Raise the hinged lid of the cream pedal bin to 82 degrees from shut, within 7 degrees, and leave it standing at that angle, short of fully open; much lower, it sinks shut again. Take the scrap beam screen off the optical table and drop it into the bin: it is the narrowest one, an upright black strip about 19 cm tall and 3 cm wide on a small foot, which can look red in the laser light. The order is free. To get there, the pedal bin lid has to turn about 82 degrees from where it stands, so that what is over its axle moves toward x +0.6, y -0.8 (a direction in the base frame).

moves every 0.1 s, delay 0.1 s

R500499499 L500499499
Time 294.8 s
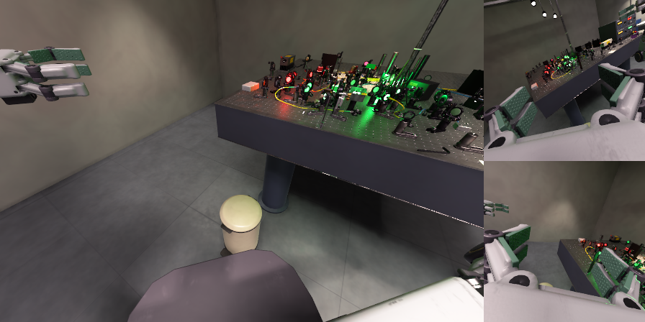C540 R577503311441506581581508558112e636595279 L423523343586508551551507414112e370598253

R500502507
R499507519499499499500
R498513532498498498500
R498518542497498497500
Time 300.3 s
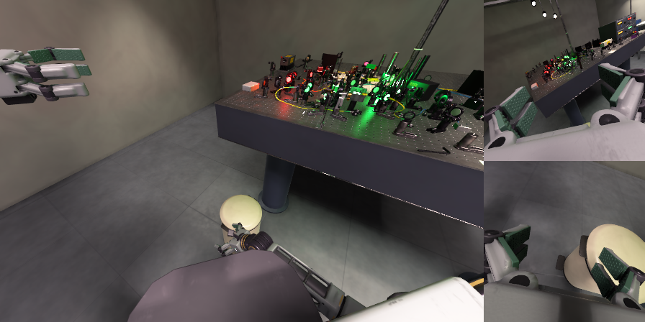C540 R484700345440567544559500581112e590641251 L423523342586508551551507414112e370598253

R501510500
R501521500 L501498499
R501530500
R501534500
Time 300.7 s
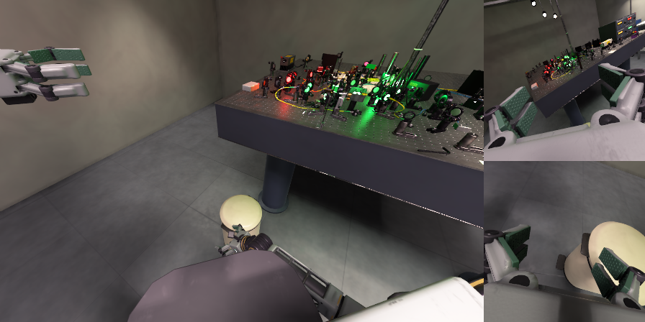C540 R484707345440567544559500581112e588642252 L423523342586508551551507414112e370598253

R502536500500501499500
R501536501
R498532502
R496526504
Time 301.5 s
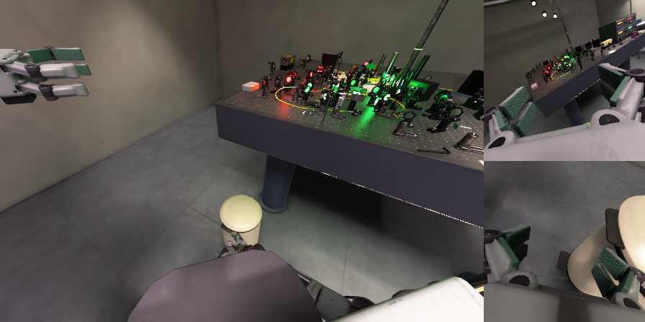C540 R480733349441567545560500580112e576643263 L423523342586508551551507414112e370598253

R494494504
R499480502
R502474501e511499495
R503471503e513498497
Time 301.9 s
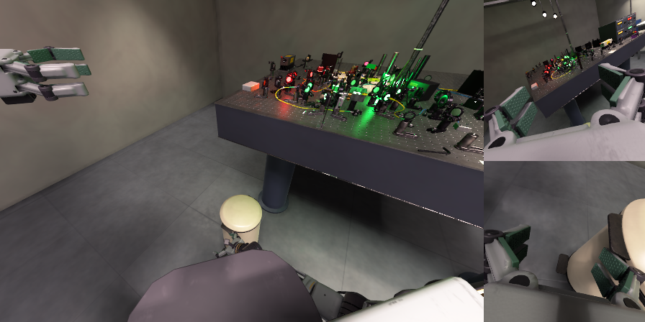C540 R478729350441567544560500580111e577643262 L423523342586508551551507414112e370598253

R504466506e513498497
R506461509
R508457512
R510456514
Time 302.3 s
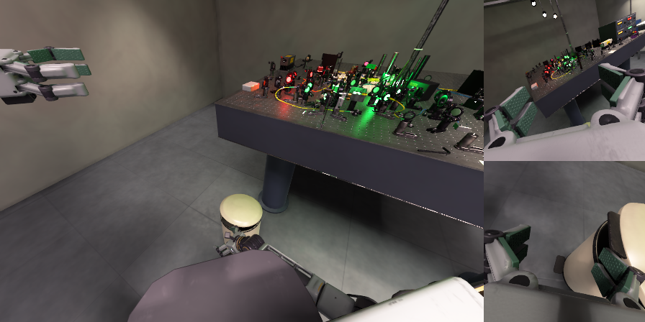C540 R480715353441567545560500580111e583642260 L423523342586508551551507414112e370598253

R512456518
R513458520
R515459522
R517461524
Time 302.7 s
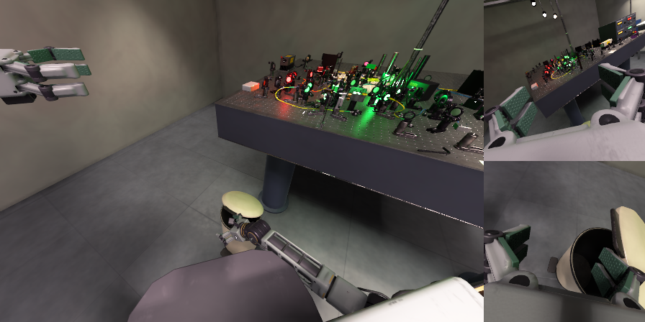C540 R486697360441567545560500580112e590640264 L423523342586508551551507414112e370598253

R519464526
R520466528
R522470530
R524473532
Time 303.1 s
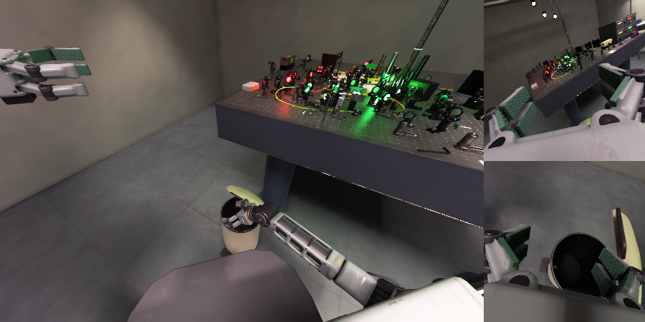C540 R494682371441567545560500580112e596635272 L423523342586508551551507414112e370598253

R526476533
R526480533
R523485530
R520488526
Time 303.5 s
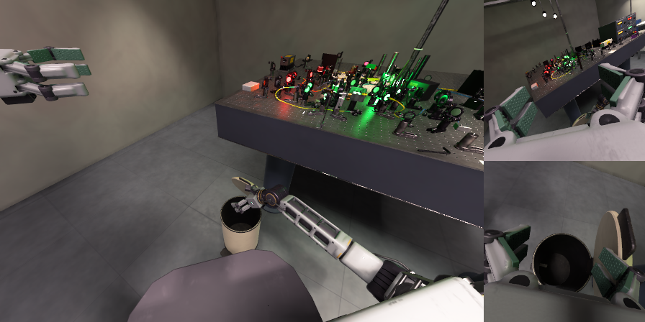C540 R504673385441567545560500580112e600630281 L423523342586508551551507414112e370598253

R516491521
R513494516
R508496508
R503496501
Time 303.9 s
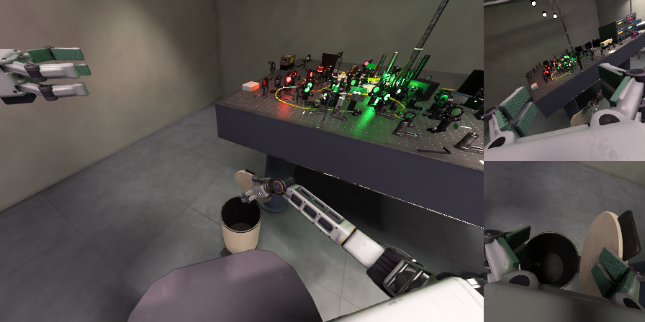C540 R510671394441567544560500580112e601627285 L423523342586508551551507414112e370598253

R500488491
R500478482
R500469476
R500465473
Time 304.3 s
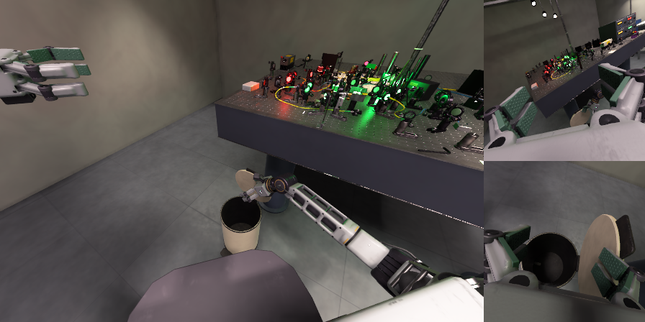C540 R511664389441567545560500580112e606626281 L423523342586508551551507414112e370598253

R500470476
R499479483
R499489491
hold
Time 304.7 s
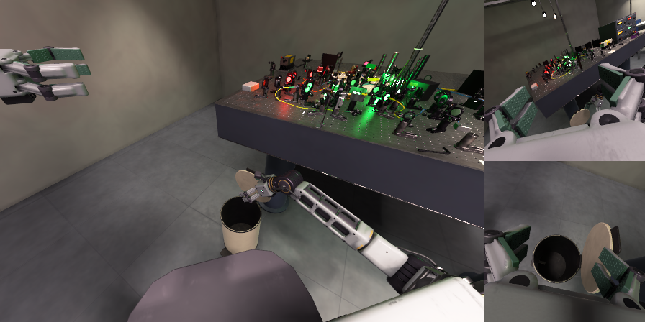C540 R510653380441567545560499580112e611625279 L423523342586508551551507414112e370598253

hold
R504485500499499500500
R507469500499499499500
R510456501499499498500
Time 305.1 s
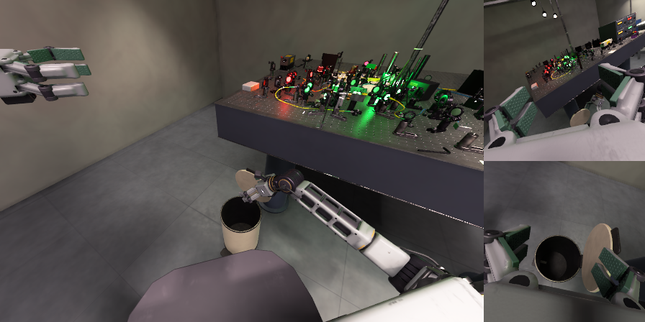C540 R511649380441568544560500580112e612622280 L423523342586508551551507414112e370598253

R512451500498499497500e505487516
R513445501498499497500
R513445501498498497500
R514445502498498497500
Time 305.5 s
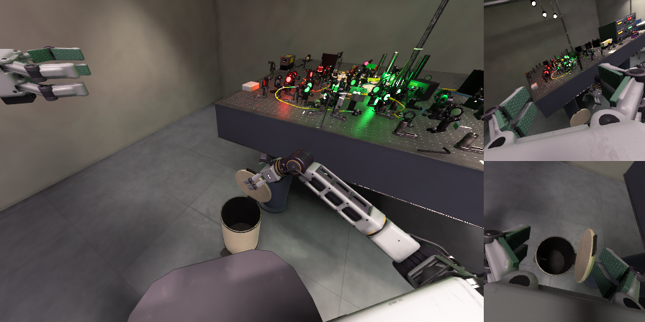C540 R516627381443571541558500581112e616615288 L423523342586508551551507414112e370598253

R513446502497498497500
R513445502498499497500
R513445502498499498500e495482524
R514445503498499498500e493482525
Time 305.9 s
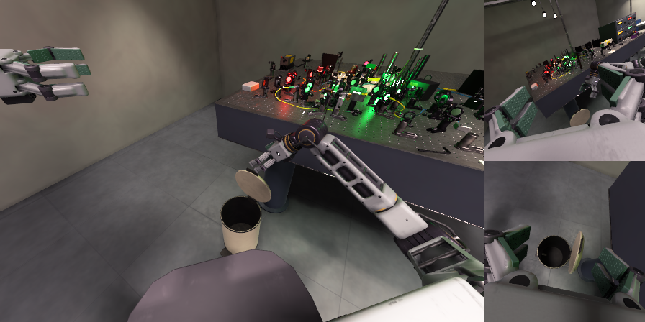C540 R522604382445575538557500582112e616607297 L423523342586508551551507414112e370598253

R514445504498498497500e493478526
R514447504498498497500e492476526
R515446504498499497500e491474526
R516447504498499497500e490473525
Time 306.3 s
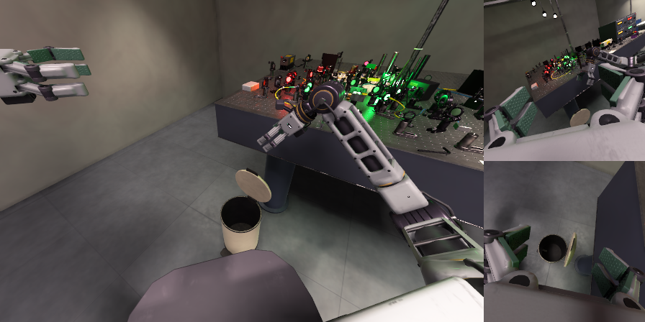C540 R528581383447578534554500584112e613596308 L423523342586508551551507414112e370598253

R517446505498499497500e489472524
R518447506498499497500
R520448507498499497500
R523450507499498497500
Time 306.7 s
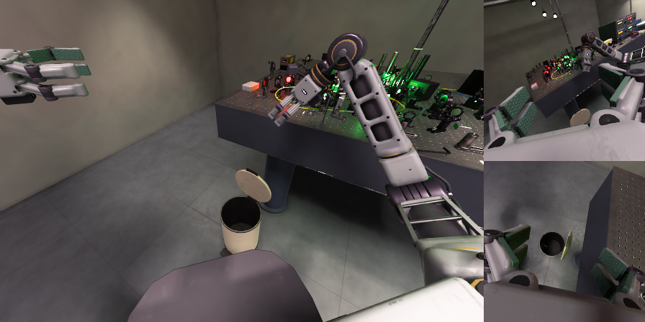C540 R536558386450581530553501585112e609583318 L423523342586508551551507414112e370598252

R526451507499498497500
R528457507498499497500
R529462508498499497500
R531467508499499496500e504465502
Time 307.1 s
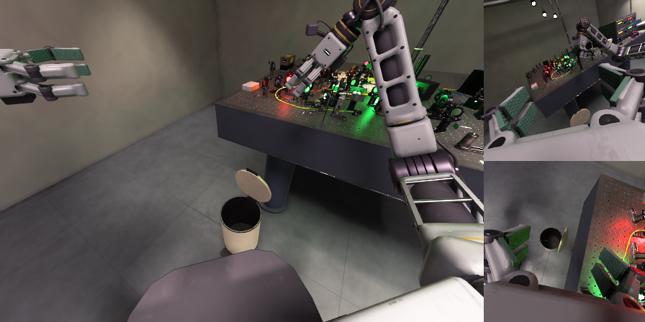C540 R547538390453584526551501586112e607568323 L423523342586508551551507414112e370598252

R533472508499499496500e514461495
R537475507499499497500e516462490
R541480507499499497500e516465488
R544484508498499497500e514466487
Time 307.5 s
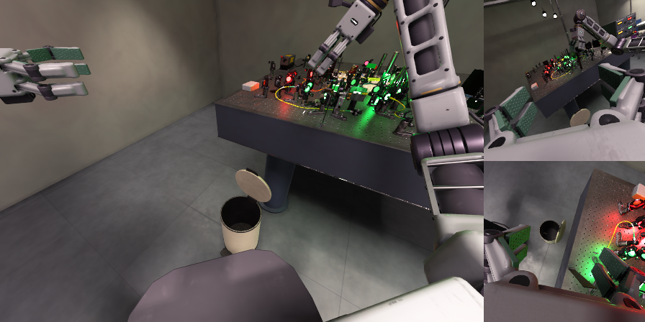C540 R562527394457587523548500588112e613551319 L423523342586508551551507414112e370598252

R547489508498499497500e512470486
R548492507499499497500e510473487
R542497505499500497500e507479490
R530498503500500498500e504485494
